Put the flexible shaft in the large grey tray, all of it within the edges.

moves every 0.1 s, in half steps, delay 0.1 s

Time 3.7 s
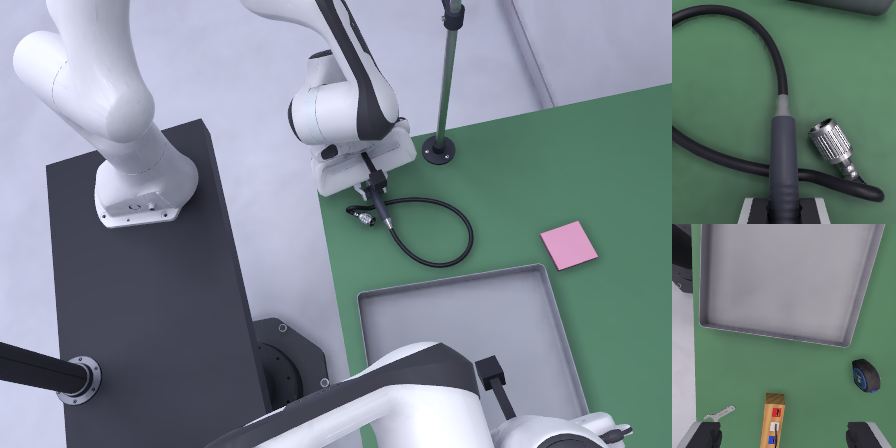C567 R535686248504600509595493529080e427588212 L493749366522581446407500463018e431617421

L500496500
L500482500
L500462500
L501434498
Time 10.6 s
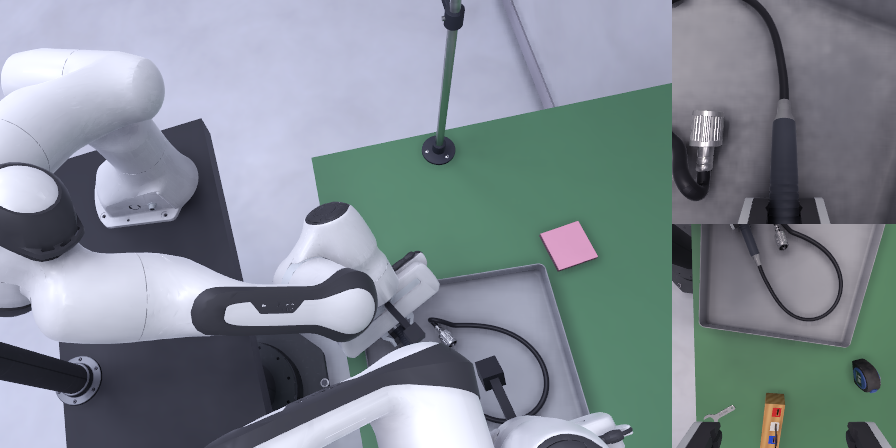C567 R535686248504600509595493529080e427588212 L504748296537579451420500439018e390643305

hold
hold
hold
hold
hold
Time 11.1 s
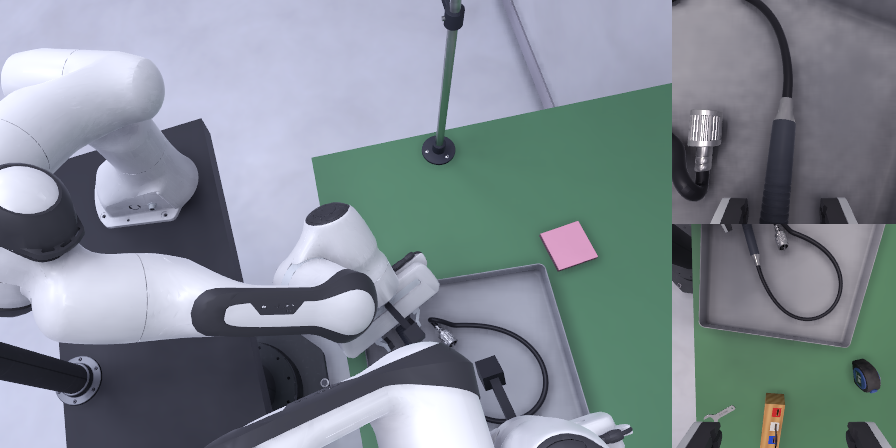C567 R535686248504600509595493529080e427588212 L504748296537580452420500439046e390644305

hold
L499490502
L498472503
L492452509498500499500
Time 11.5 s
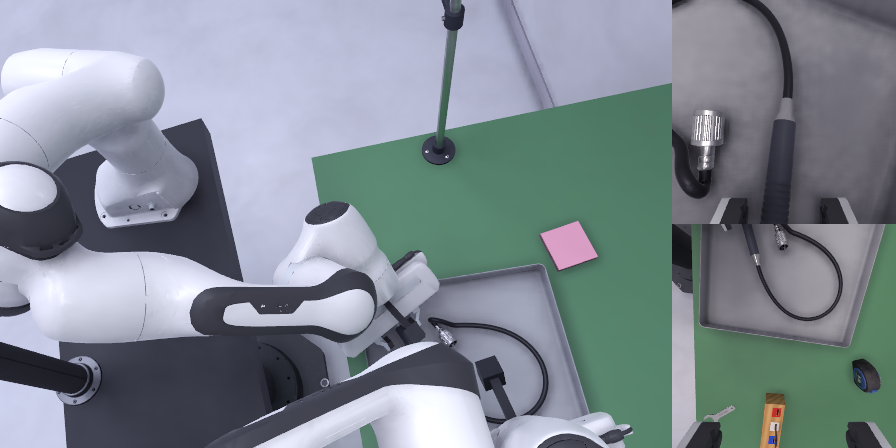C567 R535686248504600509595493529080e427588212 L504746296537580452420500439046e390643305

L484436518497500498500
L474428534493500493500e465442526
L467426545489500491500e459438531
L461426551486500492500e459434540
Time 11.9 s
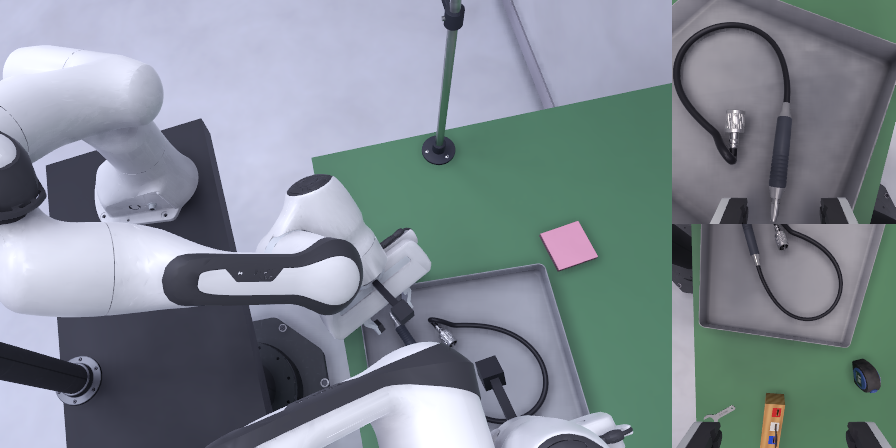C567 R535686248504600509595493529080e427588212 L500732302540576449420500439046e384632309

L461426551485500491500
L461428551486500489500
L461430551487500490500e453444553
L466440543488500493500e458460545
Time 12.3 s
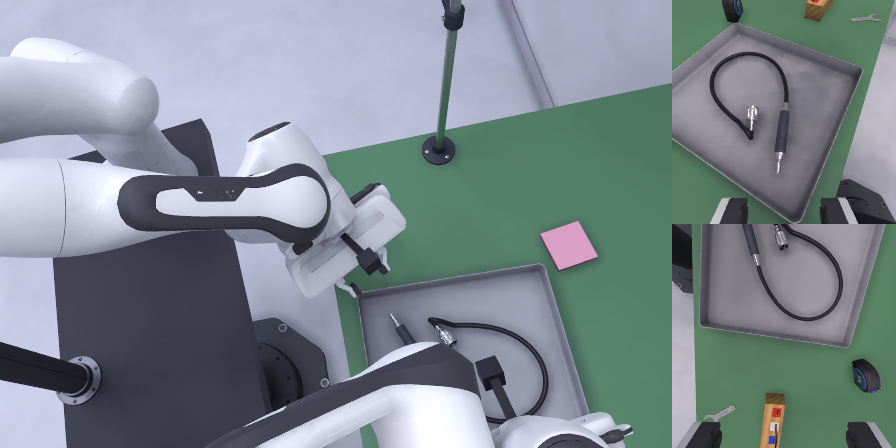C567 R535686248504600509595493529080e427588212 L491715313546567441421501439046e375618319

L477458530492500495500
L488476516495500497500
L494490506
hold
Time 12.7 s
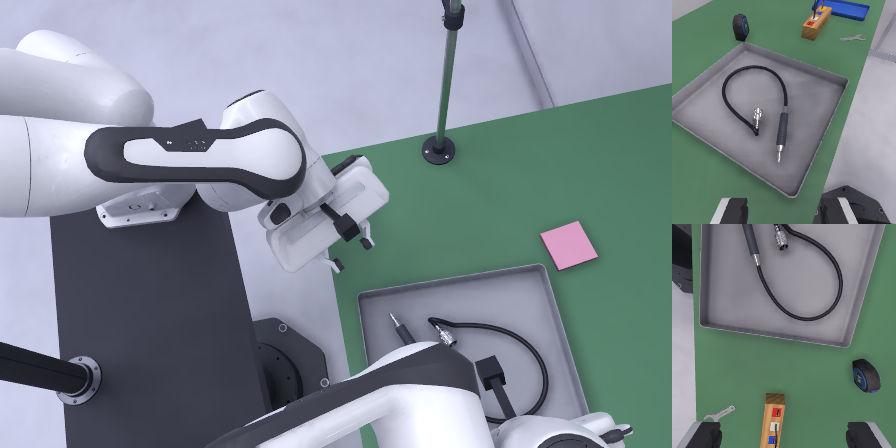C567 R535686248504600509595493529080e427588212 L486707319548562438421500439046e367611327

hold
hold
hold
hold
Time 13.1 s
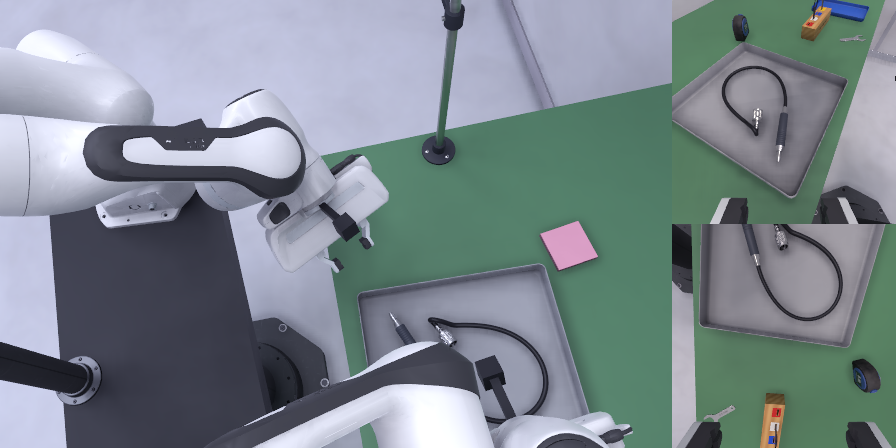C567 R535686248504600509595493529080e427588212 L486707319548562438421500439046e367611327

hold
hold
hold
hold
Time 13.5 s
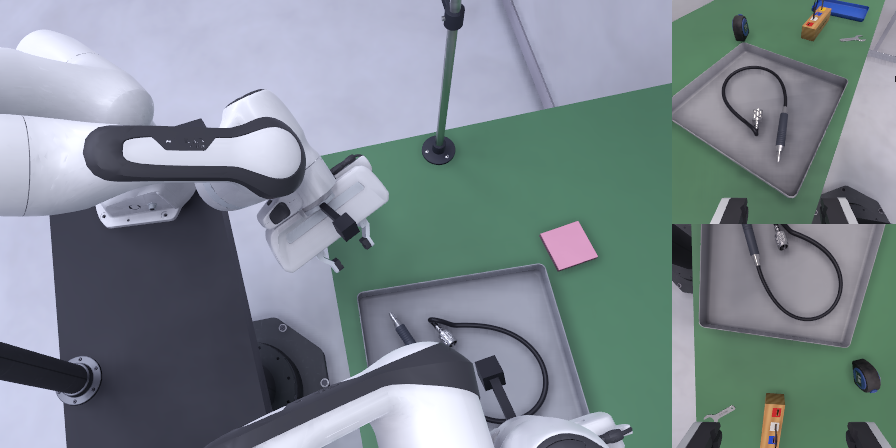C567 R535686248504600509595493529080e427588212 L486707319548562438421500439046e367611327

done
